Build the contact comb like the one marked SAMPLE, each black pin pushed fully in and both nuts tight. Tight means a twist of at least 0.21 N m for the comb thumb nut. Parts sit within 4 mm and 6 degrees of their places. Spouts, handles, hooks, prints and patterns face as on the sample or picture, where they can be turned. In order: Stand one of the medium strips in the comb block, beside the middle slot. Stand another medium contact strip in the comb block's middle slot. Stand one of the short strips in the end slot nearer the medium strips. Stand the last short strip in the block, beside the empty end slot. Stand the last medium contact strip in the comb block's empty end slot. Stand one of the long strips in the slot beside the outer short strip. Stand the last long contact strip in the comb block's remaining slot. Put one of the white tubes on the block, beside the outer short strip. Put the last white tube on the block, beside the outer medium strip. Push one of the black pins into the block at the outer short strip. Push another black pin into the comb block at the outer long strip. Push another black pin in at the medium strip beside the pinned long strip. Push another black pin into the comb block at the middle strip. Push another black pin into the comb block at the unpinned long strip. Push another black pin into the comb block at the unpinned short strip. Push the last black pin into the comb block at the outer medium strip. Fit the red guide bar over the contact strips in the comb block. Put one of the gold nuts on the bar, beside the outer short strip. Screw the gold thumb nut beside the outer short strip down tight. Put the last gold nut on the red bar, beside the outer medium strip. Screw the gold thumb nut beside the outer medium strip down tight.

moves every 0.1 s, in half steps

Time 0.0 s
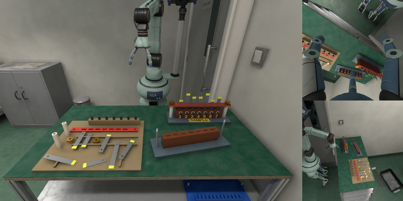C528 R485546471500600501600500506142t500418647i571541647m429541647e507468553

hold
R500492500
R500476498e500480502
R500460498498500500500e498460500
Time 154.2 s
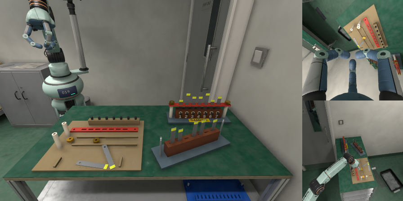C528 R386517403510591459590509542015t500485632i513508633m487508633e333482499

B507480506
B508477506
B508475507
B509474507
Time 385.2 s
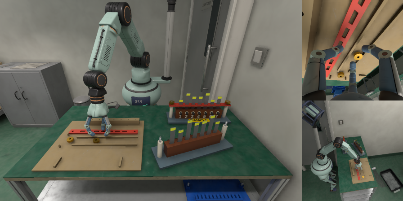C528 R436609382499598480501480402053t500465647i530517647m470517647e457485449

R499482508506500499500t500499500i501501500m499500500
R497466517514500498500
R496470523518502499500
R494488527522502500500
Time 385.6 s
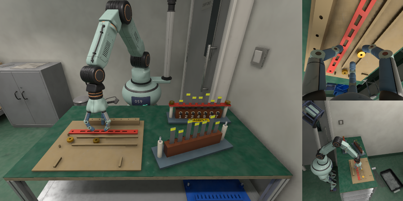C528 R435604386500600490500490400055t500464647i531518647m470517647e458483451

R497514519518502501500
R499534508510500500500
R500528502504500501500
hold
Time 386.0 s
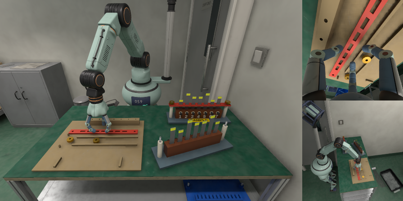C528 R435609388499600498499498400055t500464647i531518647m470517647e457486448

hold
hold
R502510502
R505520503
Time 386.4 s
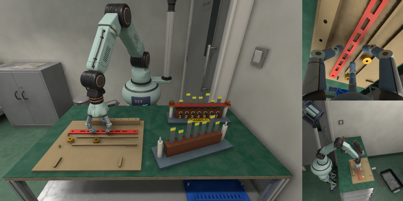C528 R435609388499600498499498400055t500464647i531518647m470517647e457486448

R504524501
R502524502
R500518502
R500512500
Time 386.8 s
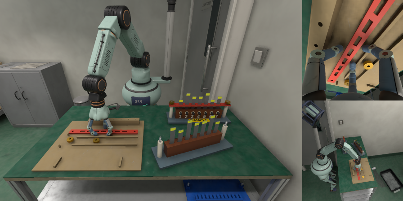C528 R435614389499600498499498400055t500464647i531518647m470517647e457488446

R500506500
R500506500
Rt500506500i495496500m506497500
Rt500512500i489493500m511494500
Rm511494500
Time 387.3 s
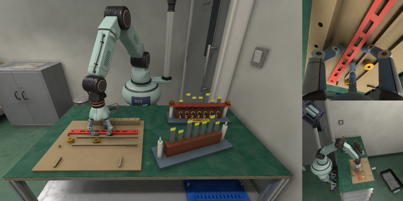C528 R435615389499600498499498400048t500466647i527516647m474516647e456489445

Rt500513500i489494500m511493500
Rt500505499i494497499m505496499
Rt500502499i494496499m505496499
R499508496t500508497i495496497m505496497
